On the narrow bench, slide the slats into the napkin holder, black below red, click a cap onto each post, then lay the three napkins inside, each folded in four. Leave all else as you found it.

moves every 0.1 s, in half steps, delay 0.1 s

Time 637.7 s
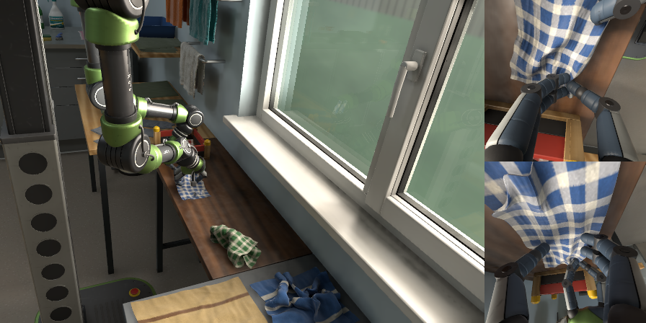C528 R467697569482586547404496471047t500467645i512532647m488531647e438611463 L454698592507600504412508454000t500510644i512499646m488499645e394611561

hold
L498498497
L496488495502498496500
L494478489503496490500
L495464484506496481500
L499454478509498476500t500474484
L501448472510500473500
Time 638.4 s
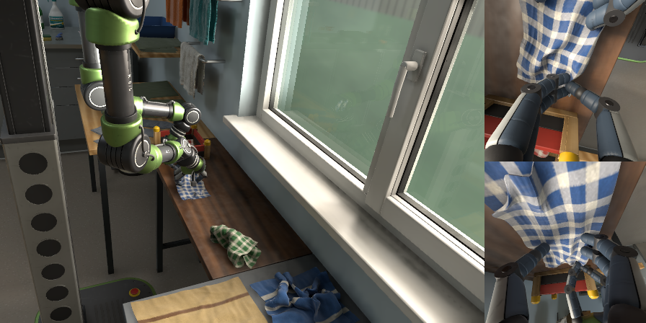C528 R467697569482586547404496471047t500467645i512532647m488531647e438611463 L454694590513599506413514452000t500509643i512499646m488499645e390611559

L503448468511502474500
L506456465509504478500
L508464467508504484500
L508474471506504488500
L506482475504504492500
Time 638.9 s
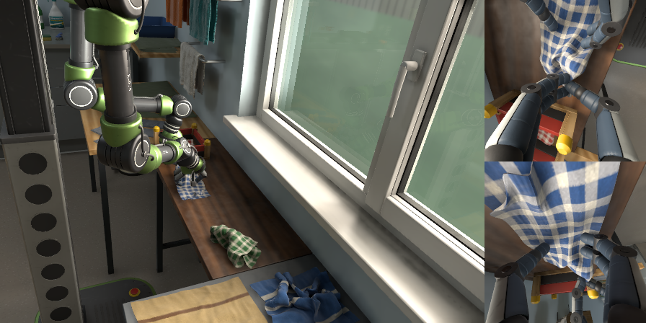C528 R467697569482586547404496471047t500467645i512531647m488531647e438611463 L455685584528595512416530455000t500509643i512499646m488499645e378610554

hold
hold
hold
hold
R504486489499502498500
R511468474 L499498498
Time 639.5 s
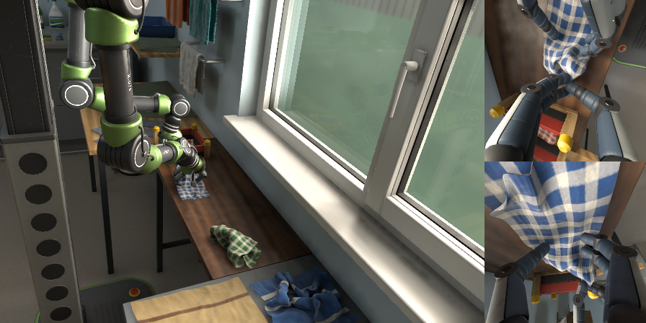C528 R467697569482586547404496471047t500467645i512531647m488531647e438611463 L456684582530594513416533457000t500509643i512499646m488499645e375609553

R526448451495504496500 L501496492502500499500
R535434426492504496500i500500499 L504492485504502499500
R544432409488504494500 L507486472509502498500
R549436398487504492500 L511482462510504497500
R549446393485504494500 L514482455513504498500
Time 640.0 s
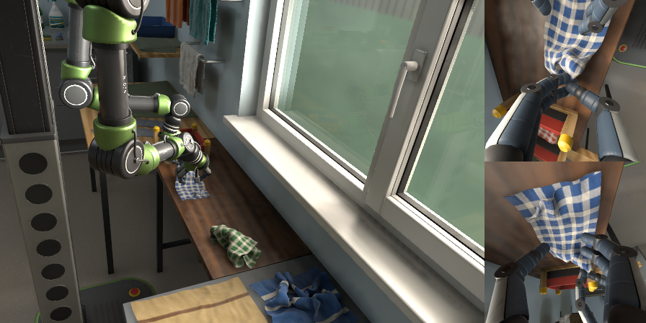C528 R473688560485589544404497473047t500467645i512531646m488531647e435611454 L457683581531594514416534458000t500509643i512499646m488499645e374609554

R553454390484504495500 L515484454516504501500
R553464387484504495500 L516488451522504503500
R556470385482504493500 L516492451529506506500
R556474385482504493500 L517500450535506506500
R555474383481506494500 L517506450542506509500
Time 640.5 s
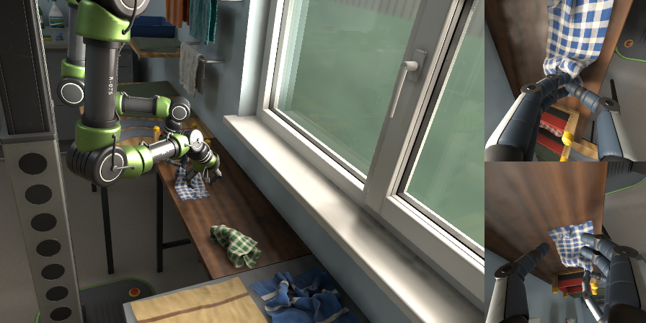C528 R484679538490593535403498476047t500467645i512532646m488531647e427609443 L460680572530592525414538465000t500509643i512499646m488500644e373609558

R555476383481506494500 L516512451544506509500
R556476385481506494500 L515514454547506510500
R553478390484504495500 L513518458544504509500
R548480401484504495500 L512518463540504507500
R539484418486502495500 L510518470534502505500
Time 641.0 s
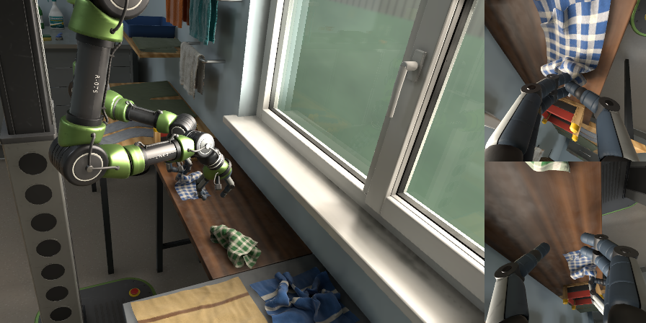C528 R495674515494597524402499479047t500467645i512532646m488531647e418607442 L463682563526582550411540480000t500509643i512499646m488500644e384611561

R530486437489502496500 L508514477526502505500t500474484
R518490461493502498500 L504508485517502502500
hold
R502498493
hold
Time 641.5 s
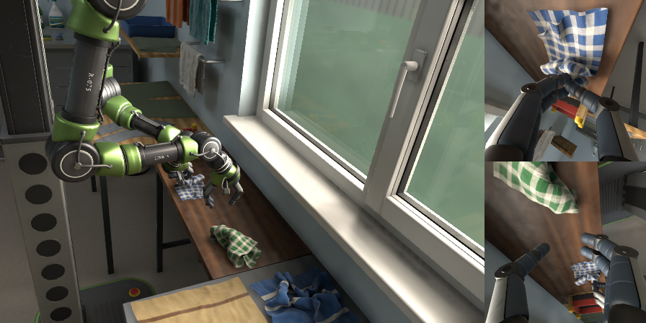C528 R501672503496598517402500481047t500467645i512532646m488531647e414607444 L465684559524573564409540489000t500508643i512499646m488500644e392611559

hold
hold
R504498489497502500500 L502504493504498505500
R510498477496504498500 L505508484509498508500
R521498462493508498500 L511514472514496515500
R527498450492510499500 L512518463517494520500
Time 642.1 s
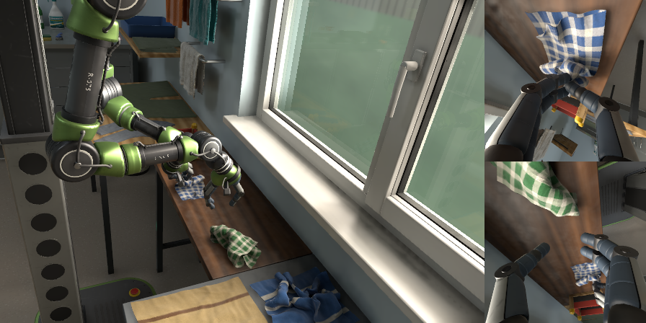C528 R502672502497599516402500482047t500467645i512532646m488531647e414607445 L465685558523572565409539489000t500508643i512499646m488500644e394611558

R531498444490512500500 L514522459518492521500
R529496446490512500500 L514522462517492520500
R524496455492510499500 L512520469515492516500
R518496464493508498500 L508514477510494513500
L502508486506496508500
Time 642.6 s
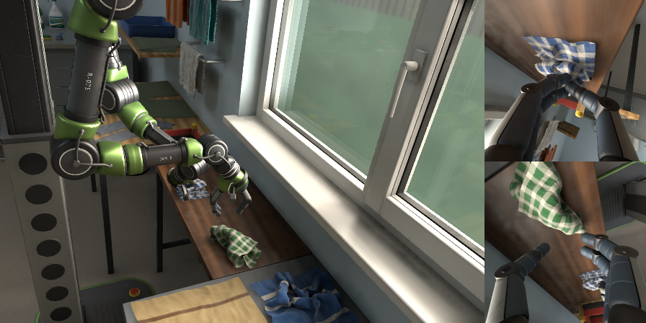C528 R508672492498599511401499489047t500467645i512532646m488531647e413607448 L468689552511566574405528489000t500508643i512499646m488500644e411608549

R504498489 L500504493i500524485
hold
hold
hold
hold
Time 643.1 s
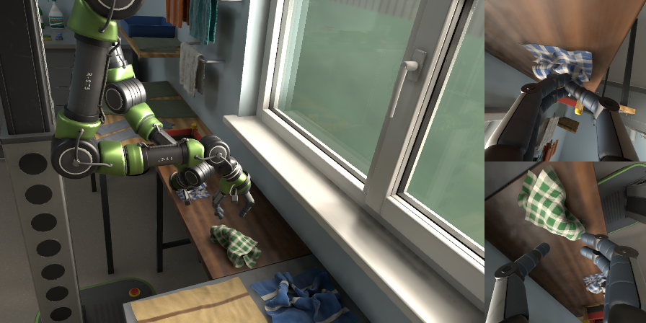C528 R510671489499600509400500491047t500467645i512532646m488531647e414607449 L469690550507565576404525488000t500508643i512499646m488500644e416606545

hold
hold
R496498501 L497498502
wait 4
L495492504501504494500
L493484510502510489500
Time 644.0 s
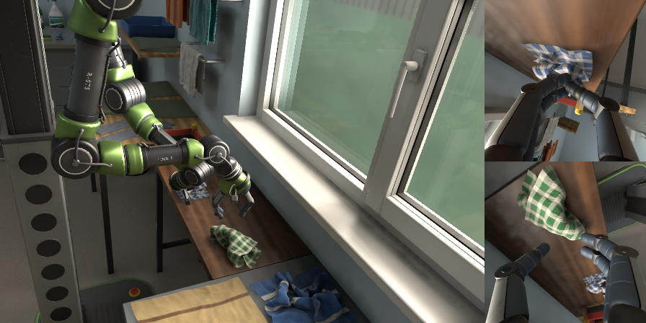C528 R510671489499600509400500491047t500467645i512532646m488531647e413607449 L469690550507565576404525488000t500508643i512499646m488500644e416606546

L487472520501516482500
L483464530500520477500
L480458537499522476500
L480458543498520477500
L478462547497516480500
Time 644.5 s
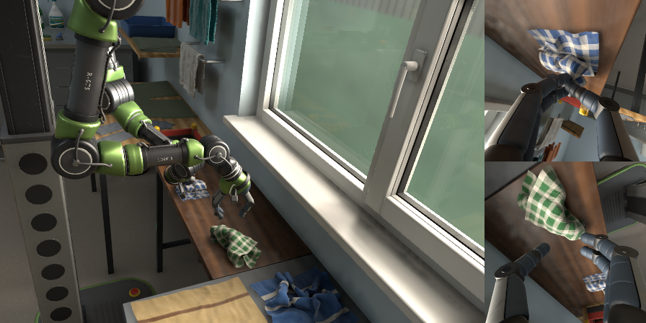C528 R510671489499600509400500491047t500467645i512532646m488531647e413607449 L467685554521563574407535497000t500508643i512499646m488500644e403610552

R498500501 L476466548496510485500
L477472550496506488500
L478478551494504492500
L478488554495502496500
L478494557493498500500
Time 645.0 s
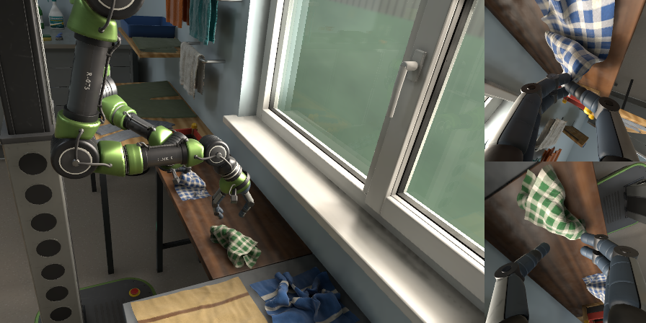C528 R509671489499600509400500491047t500467645i512532646m488531647e413607449 L463679563534563570411545503000t500508643i512499646m488500644e387611561

L478504557492496503500
L478510554492494503500
L480516550492492506500
L481518544492492506500
L486516535494494505500
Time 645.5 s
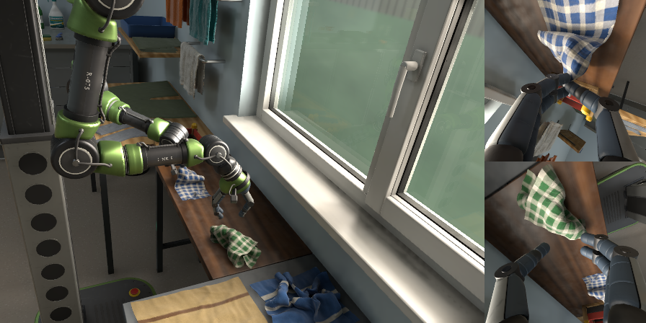C528 R509671489499600509400500491047t500467645i512532646m488531647e413607449 L459680574531567568410544498000t500508643i512499646m488500644e380610563

L490514527495496504500
hold
L496504508500498503500
hold
hold
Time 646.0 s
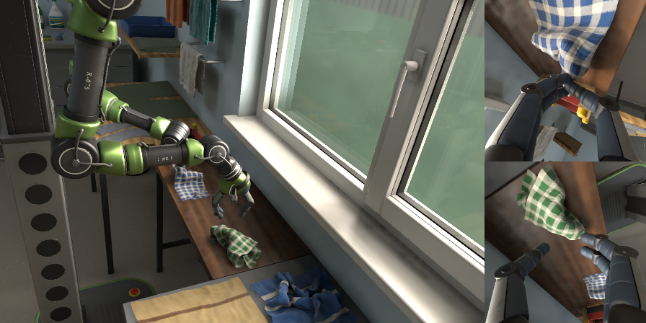C528 R509671489499600509400500491047t500467645i512532646m488531647e413607449 L457682579527570566409541494000t500508643i512499646m488500644e378610562

hold
L501500494503500500500
L504498485
L508498474507500502500
L512498466511500504500
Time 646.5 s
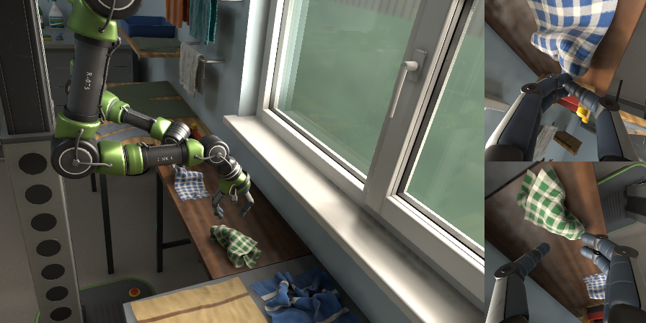C528 R509671489499600509400500491047t500467645i512532646m488531647e413607449 L457682578526570567409540494000t500508643i512499646m488500644e379610562

L513500460512500506500
L514500459512498506500
L513504458510498507500
L514508459509496508500
L513514460507496510500
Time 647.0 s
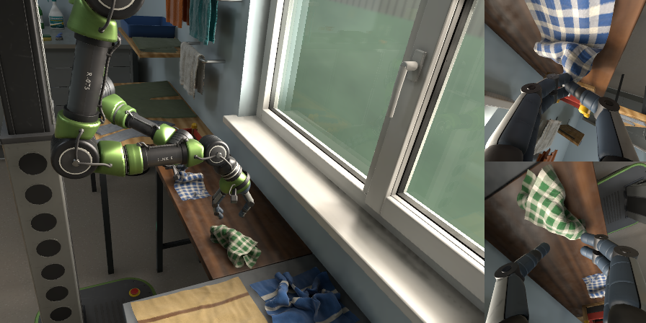C528 R509671489499600509400500491047t500467645i512532646m488531647e413607449 L460682571523565572407537496000t500508643i512499646m488500644e387611561

L514520465506494508500
L511516474
L506510485
hold
hold
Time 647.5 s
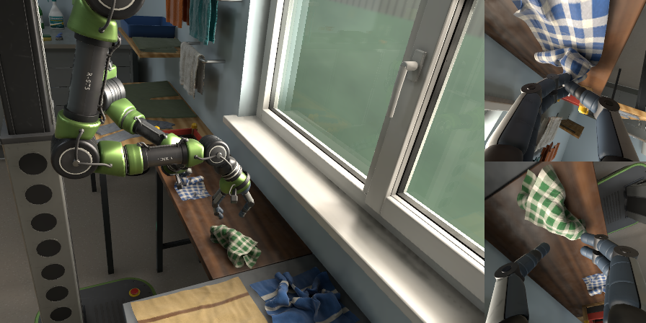C528 R510672489499600509400500491047t500467645i512532646m488531647e413607449 L463685565518563575406533495000t500508643i512499646m488500644e397611557

hold
L499502496501500502500
L502508489
L504514479501498504500
L507520472501496504500
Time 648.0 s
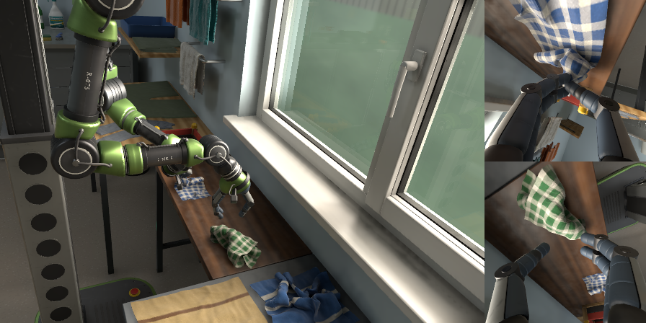C528 R509671489499600509400500491047t500467645i512532646m488531647e413607449 L463686565518563576406532495000t500508643i512499646m488500644e398611556

L510522470499494508500
L508522471497492510500
L508516477496492508500
L505512484495492506500
L503508490
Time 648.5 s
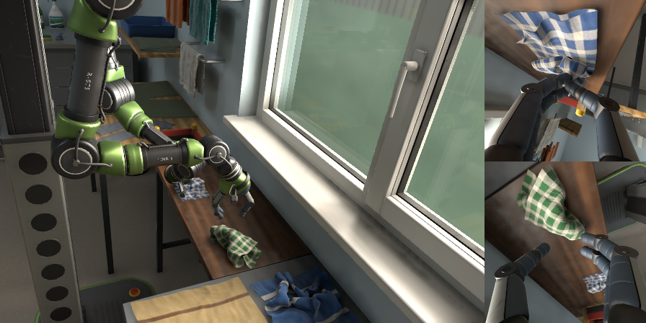C528 R510671489499600509400500491047t500467645i512532646m488531647e413607449 L465690559512564576404528491000t500508643i512499646m488500644e406609552

L501504494
hold
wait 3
Lt500475485m500518489
Lt500483491i500514491m500510494
Lt500500499i500495498m500493500
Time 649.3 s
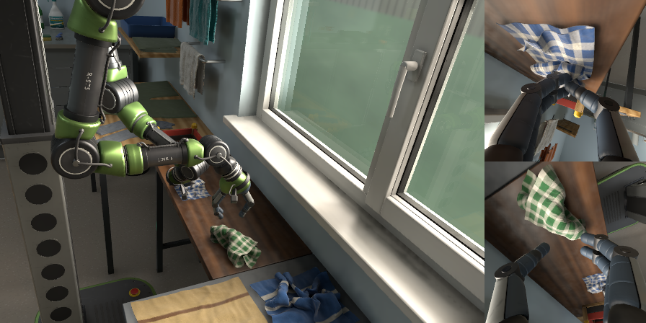C528 R510671489499600509400500491047t500467645i512532646m488531647e413607449 L465691558509566575404526488000t500508643i512499646m488500644e409609551

Lt500512502i500484500m500481502
Lt500515503i500481500m500480502
Lt500515503i500482501
Lt500506502i500491501m500493501
Lt500501500m500498500
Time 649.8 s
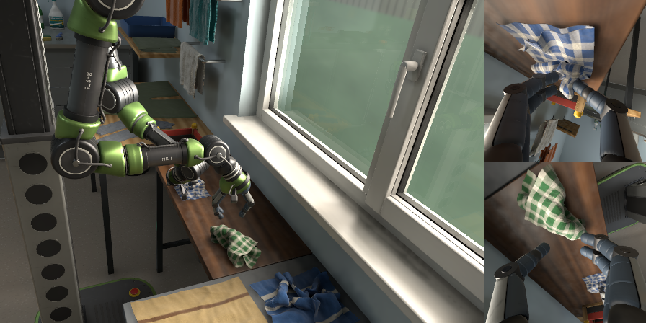C528 R510671489499600509400500491047t500467645i512532646m488531647e413607449 L465691558509566575404526488025t500522645i512480646m488480647e409609551

hold
hold
Li500501500
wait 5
L501498492499500498500
L506496481496500498500
L512492466491500494500
L518488457488502491500
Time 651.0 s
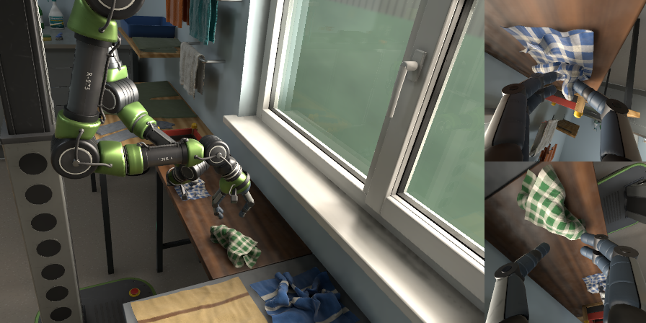C528 R510671489499600509400500491047t500467645i512532646m488531647e413607449 L466691556509566574404527488026t500522645i512479647m488479647e409609551

L518480454482504486500
L516472455480506483500
L514464465477508480500
L510462473478508477500
L506464485482508479500
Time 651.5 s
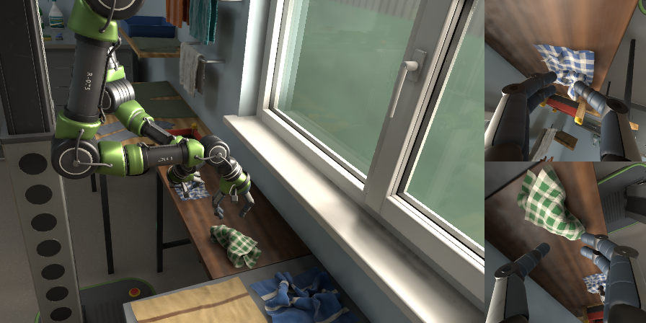C528 R510672489499600509400500491047t500467645i512532646m488531647e413607449 L470687548519574565407535487026t500522645i512479647m488479647e405609551

L503470490485508484500
L501480494490506490500
L500490497
hold
hold
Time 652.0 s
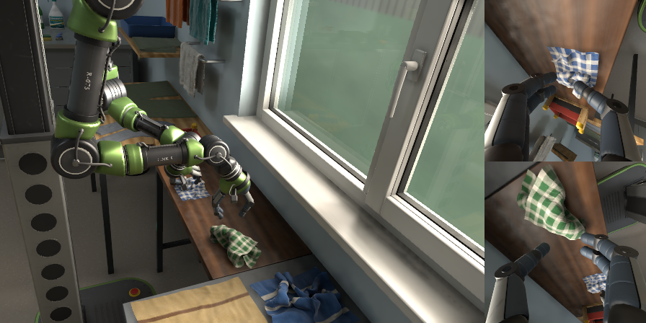C528 R509671489499600509400500491047t500467645i512532646m488531647e413607449 L471682546528577558410542488026t500522645i512479647m488479647e398610555

hold
L499496506497492500500t500505500i500495500m500495500
L498492511496484501500
L497488520490472500500
L498484527486464501500
L498482531483458500500
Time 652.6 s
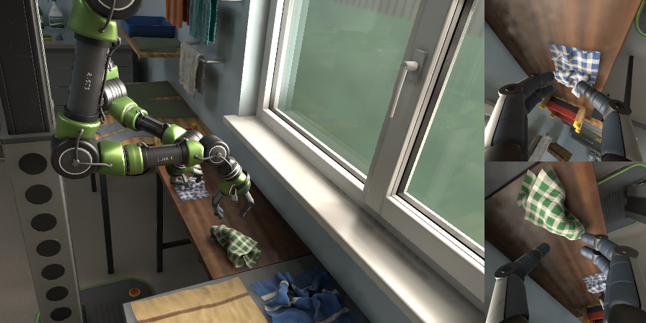C528 R509671489499600509400500491047t500467645i512532646m488531647e413607449 L471681547524578558411541481034t500526645i512475647m488475647e398610556

L498482534483454500500
L498480534482452499500
L498482534483452498500
L498482534482454496500
L498484534484454495500
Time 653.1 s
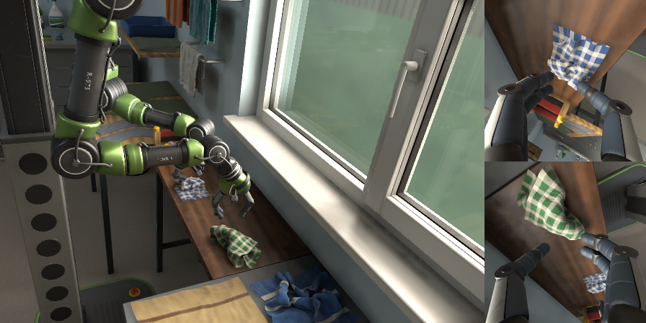C528 R510671489499600509400500491047t500467645i512532646m488531647e413607449 L470678553507585552422537450035t500527645i512474647m488474647e398610557

L497486532484454495500
L497490532484452495500
L497494530484452495500
L497498530483452498500
L496500528483454498500
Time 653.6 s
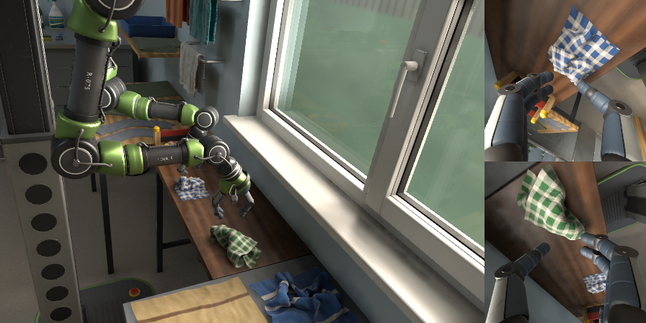C528 R509671489499600509400500491047t500467645i512532646m488531647e413607449 L470676560495590542443532424035t500527645i512474647m488474647e398611559

L496502528484454495500
L496504528485454494500
L495504526484452492500
L495504526484452492500
L495504526484454492500
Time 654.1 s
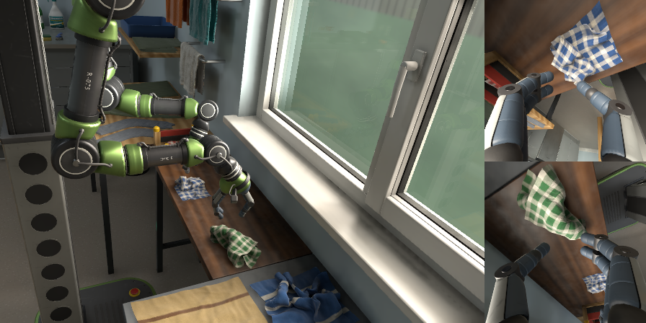C528 R510671489499600509400500491047t500467645i512532646m488531647e413607449 L469677565486595529471524407035t500527645i512474647m488474647e397611560

L496504528486454491500
L495504526487454490500
L495504526488452487500
L495504526489452486500
L495504526489454486500
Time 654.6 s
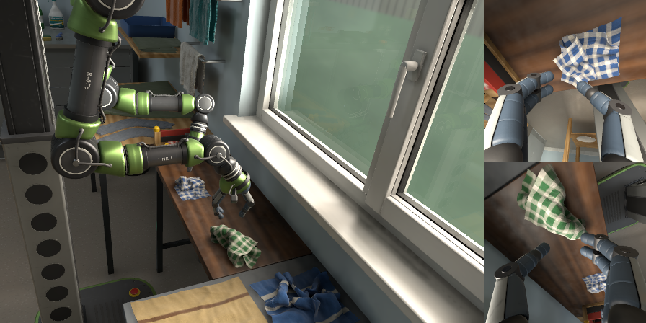C528 R510672489499600509400500491047t500467645i512532646m488531647e413607449 L469678570485598514504515401035t500527645i512474647m488474647e393611560

L494504525489454486500
L494504525491454484500
L494504525494454485500
L492504523495456486500
L496502521495460486500
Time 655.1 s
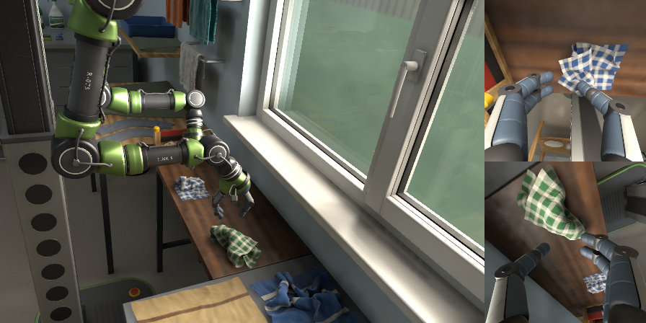C528 R509671489499600509400500491047t500467645i512532646m488531647e413607449 L468679575492600503536506407035t500527645i512474647m488474647e387611558

L495502516496466488500
L497502512497474490500
L496502508
L498500504500492497500
hold
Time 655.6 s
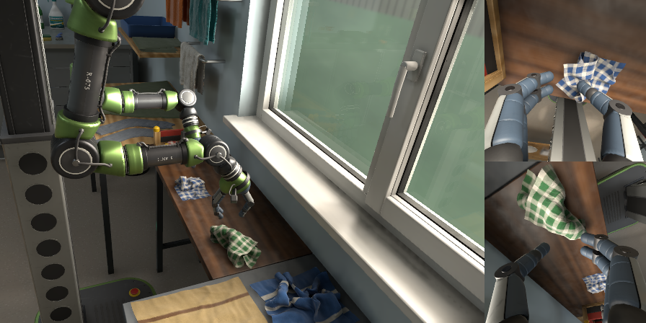C528 R509671489499600509400500491047t500467645i512532646m488531647e413607449 L468679578499600500556500417035t500527645i512474647m488474647e382610555

hold
hold
L497506500494498495500
L497512500487496490500
L497522502478494484500
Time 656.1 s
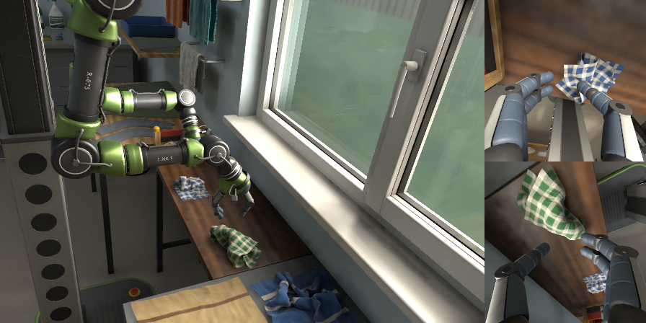C528 R509671489499600509400500491047t500467645i512532646m488531647e413607449 L468680578501600498557498418035t500527645i512474647m488474647e381610555

L497530502472492479500
L497540502466492475500
L498548501467492472500
L500554500471492474500
L502554499477494480500
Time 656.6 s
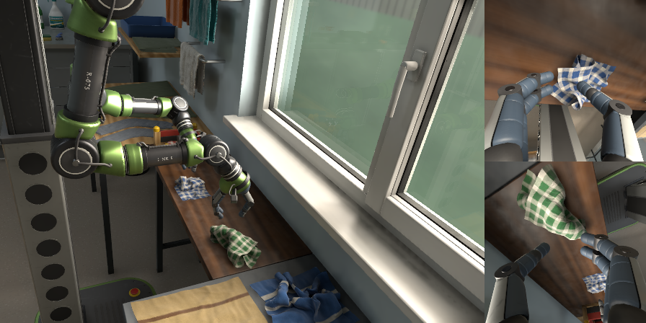C528 R509671489499600509400500491047t500467645i512532646m488531647e413607449 L468687578516597479559474424035t500527645i512474647m488474647e383610553

L500546497485496486500
L499536496
L499524496
L499512498499500498500
hold
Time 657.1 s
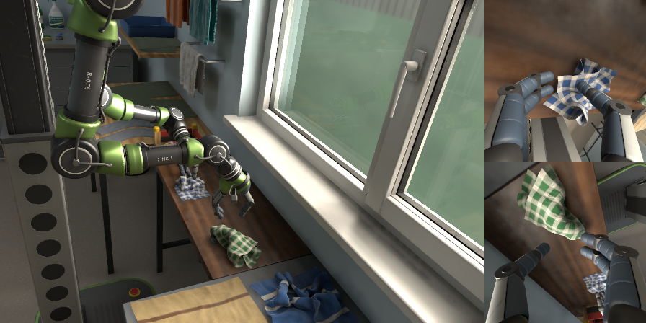C528 R509671489499600509400500491047t500467645i512532646m488531647e413607449 L468695577524593471558463428035t500527645i512474647m488474647e386611555

hold
hold
L500500497t500496500i500504500m500504500
L500500497501500502500i500505500m500505500
L502500496t500496500i500505500m500505500
Lt500496500i500505500m500505500
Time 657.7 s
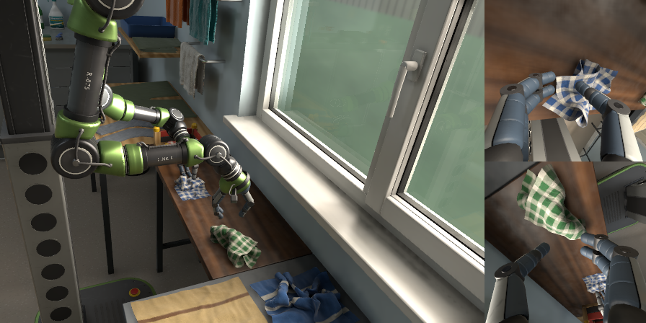C528 R509671489499600509400500491047t500467645i512532646m488531647e413607449 L468695577524593471558463428029t500523645i512478647m488477647e387611556

L502500496501500502500t500496500i500505500m500505500
Lt500496500i500505500m500505500
L502500496t500496500i500505500m500505500
L500500497503500500500t500496500i500505500m500505500
L502500496t500496500i500505500m500505500
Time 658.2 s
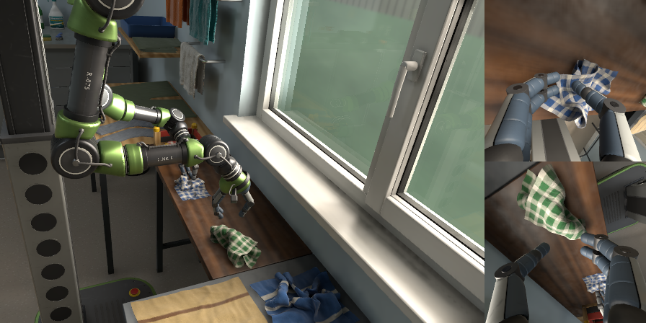C528 R509671489499600509400500491047t500467645i512532646m488531647e413607449 L469695577523593472558464427017t500518645i512485647m488484647e387611556

Lt500496500i500505500m500505500
L501500494501500502500t500496500i500505500m500505500
L499500496501500502500t500496500i500505500m500505500
Lt500496500i500505500m500505500
Lt500496500i500505500m500506500
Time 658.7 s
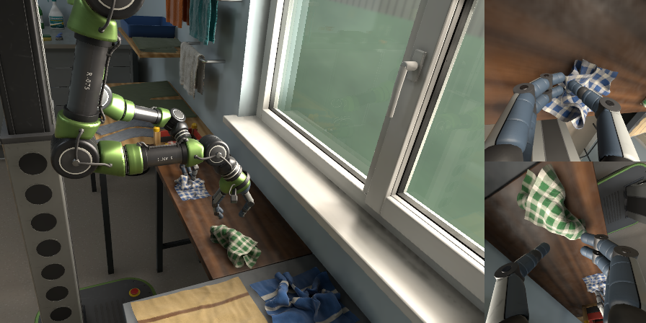C528 R509671489499600509400500491047t500467645i512532646m488531647e413607449 L469696576522594473559465427004t500512645i512492647m488491647e387611556

Lt500496500i500506500m500506500
Lt500496501i500506500m500506500
Lt500496500
Lt500495500m500503499
Lt500493499
Lt500488494i500511495m500511495
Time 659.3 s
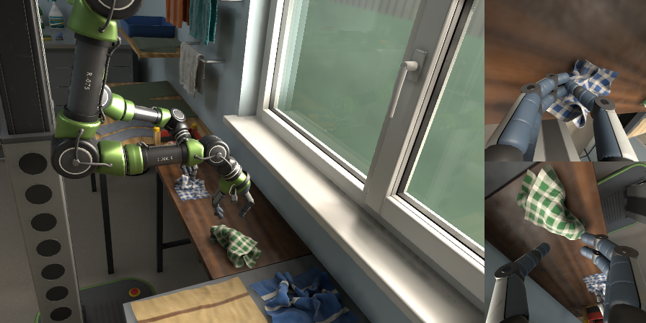C528 R509671489499600509400500491047t500467645i512532646m488531647e413607449 L469696576522594473559465427000t500507646i512497648m488497648e386611556

Lt500477486i500520489m500520490
Lt500470478i500527483m500527484
hold
Lt500474481i500523485
Lt500479485i500518489m500518488
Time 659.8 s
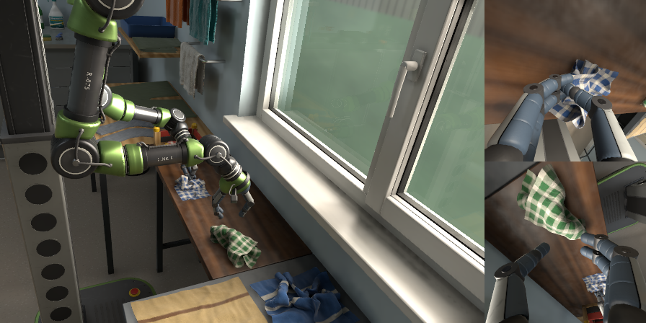C528 R509671489499600509400500491047t500467645i512532646m488531647e413607449 L469696576522594473559465427000t500498641i512505644m488505644e386611556

Lt500483488i500514491
Lm500514491
hold
L499496498501500502500t500485490i500512492m500512492
L499492498504500502500t500499498i500498499m500498499
L499488498508500507500t500519505i500479504m500479504
L499482498512500509500t500524505i500473504m500473504
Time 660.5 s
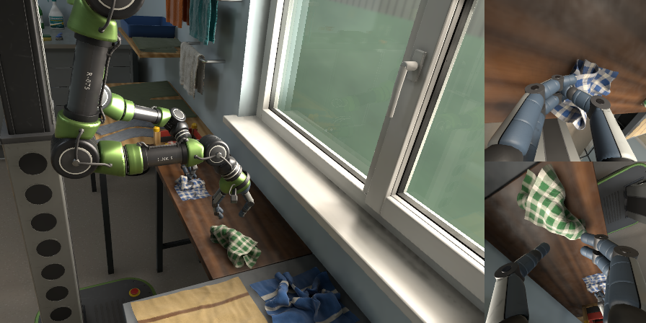C528 R509671489499600509400500491047t500467645i512532646m488531647e413607449 L469695576521594474559467427000t500495639i512506642m488506642e386611556

L499480498514500512500t500525507i500475505
L499480498517500512500t500527508i500474507m500474507
L498482497518500514500
L498482497518500514500
L498484497518500514500t500505501
